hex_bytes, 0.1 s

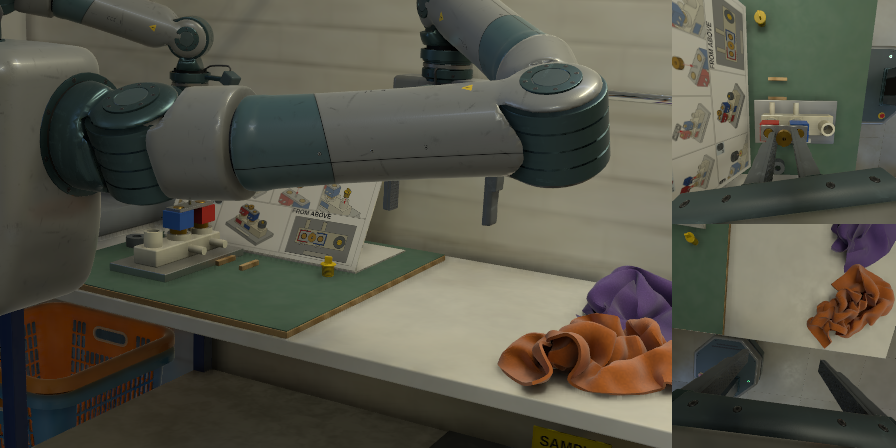R 143 275 1298, 0 100 0, 86 0 -51, 128. L -241 355 1761, 0 100 0, -36 0 -93, 27. Base. Camera 495, 1 23 97, 100 -4 0

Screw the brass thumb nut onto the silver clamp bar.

8008008008008008000008017FC815800800800DE2800800800
